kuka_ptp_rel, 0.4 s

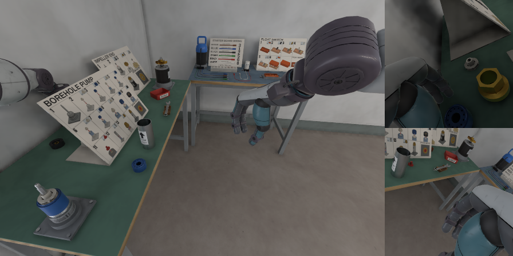R joints 150 58 -105 132 -104 62 -125, 614 -121 212, 0 1 -100, 91 42 0, 34, tips 21 31 153, 34 85 155, 9 85 154. L joints -44 129 50 48 115 -36 3, 948 671 49, 1 1 -100, -98 -20 -1, 72, tips 21 -11 153, 34 -104 155, 9 -104 155. Torso joints 330. Base. Camera 251 6 494, 80 6 -60, 7 -100 0

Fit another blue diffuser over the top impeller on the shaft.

R: PTP_REL {A1 0.06, A2 0.09, A3 0.02, A4 0.12, A5 0.00, A6 0.03, A7 0.04}
L: PTP_REL {A1 -1.08, A2 0.11, A3 -0.55, A4 0.49, A5 -0.65, A6 1.76, A7 0.94}
L: GRIP(46.5)
L: SET_thumb({thumb_x 0.1, thumb_y -13.3, thumb_z 0.0})
L: SET_index({index_x 0.0, index_y 12.5, index_z 0.0})
L: SET_middle({middle_x 0.0, middle_y 14.1, middle_z 0.0})
